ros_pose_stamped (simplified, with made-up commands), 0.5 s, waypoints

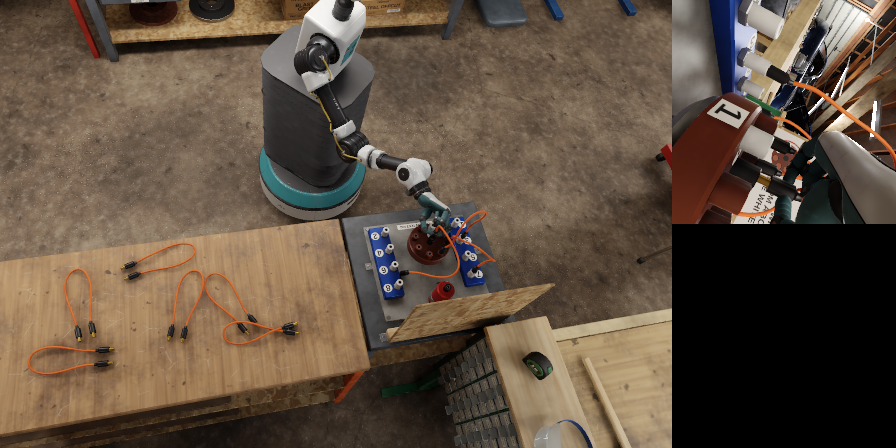R 740 -478 1006, 41 -89 -21, 91 41 5, 2, tips 17 35 105, 19 59 107, 7 45 62, -10 43 56, -22 42 51. Base. Camera 737 -1282 2387, -18 42 -89, 83 55 10
pose: {position: {x: 0.7403, y: -0.4780, z: 1.0056}, orientation: {x: 0.434, y: 0.646, z: -0.323, w: 0.538}}
gripper: {position: 0.0025}
thumb: {thumb_x: 0.0171, thumb_y: 0.0349, thumb_z: 0.1051}
index: {index_x: 0.0186, index_y: 0.0594, index_z: 0.1066}
middle: {middle_x: 0.0067, middle_y: 0.0454, middle_z: 0.0625}
ring: {ring_x: -0.0099, ring_y: 0.0429, ring_z: 0.0559}
little: {little_x: -0.0220, little_y: 0.0419, little_z: 0.0506}
base: {forward: 0.0000, left: 0.0000, turn_left: 0.000}

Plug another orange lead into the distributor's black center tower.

pose: {position: {x: 0.7403, y: -0.4783, z: 1.0009}, orientation: {x: 0.434, y: 0.647, z: -0.324, w: 0.537}}
gripper: {position: 0.0000}
thumb: {thumb_x: 0.0214, thumb_y: 0.0603, thumb_z: 0.0902}
index: {index_x: 0.0265, index_y: 0.0284, index_z: 0.0762}
middle: {middle_x: 0.0068, middle_y: 0.0455, middle_z: 0.0624}
ring: {ring_x: -0.0100, ring_y: 0.0432, ring_z: 0.0558}
little: {little_x: -0.0216, little_y: 0.0419, little_z: 0.0505}
base: {forward: -0.0001, left: -0.0001, turn_left: 0.000}
